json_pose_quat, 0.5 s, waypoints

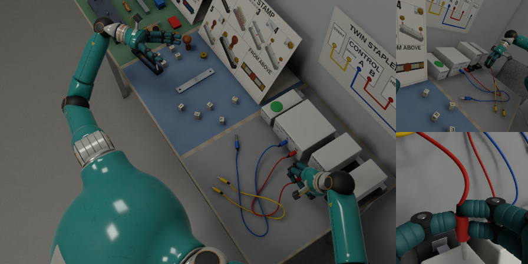R 499 -184 84, 3 51 -86, 8 86 51, 5, tips 0 -13 129, 12 7 130, -12 11 130. L 463 375 252, 45 -89 -7, -81 -44 39, 126, tips 0 75 145, 12 -74 147, -12 -74 147. Base. Camera 16 -400 1310, 26 40 -88, 76 -65 -7
{"right": {"position": [0.499, -0.184, 0.084], "rotation": [0.003, 0.044, 0.964, 0.262], "gripper": 0.005, "thumb": [0.000, -0.013, 0.129], "index": [0.012, 0.007, 0.130], "middle": [-0.012, 0.011, 0.130]}, "left": {"position": [0.463, 0.375, 0.252], "rotation": [0.466, 0.687, -0.251, 0.498], "gripper": 0.126, "thumb": [0.000, 0.075, 0.145], "index": [0.012, -0.074, 0.147], "middle": [-0.012, -0.074, 0.147]}, "base": [0.000, 0.000, 0.000]}

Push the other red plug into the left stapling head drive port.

{"right": {"position": [0.503, -0.185, 0.076], "rotation": [0.006, 0.088, 0.950, 0.299], "gripper": 0.000, "thumb": [0.000, 0.004, 0.117], "index": [0.012, -0.009, 0.120], "middle": [-0.012, -0.003, 0.121]}}
